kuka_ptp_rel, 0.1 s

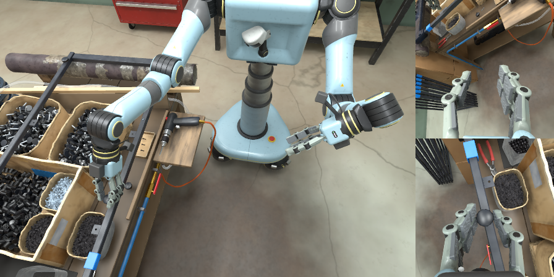R joints 84 10 36 2 -80 1, 811 -369 238, 54 -9 -84, -16 -99 0, 27. L joints 58 8 94 63 -113 101, 588 115 295, 21 -76 -62, -82 21 -53, 44. Torso joints 304. Camera 990 2 938, -51 -16 -84, -21 98 -6

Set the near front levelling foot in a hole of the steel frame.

R: PTP_REL {A1 0.92, A2 0.04, A3 -2.78, A4 -0.07, A5 1.85, A6 -0.13}
R: GRIP(17.7)
L: PTP_REL {A1 0.03, A2 -0.08, A3 -0.05, A4 -0.11, A5 -0.02, A6 -0.03}
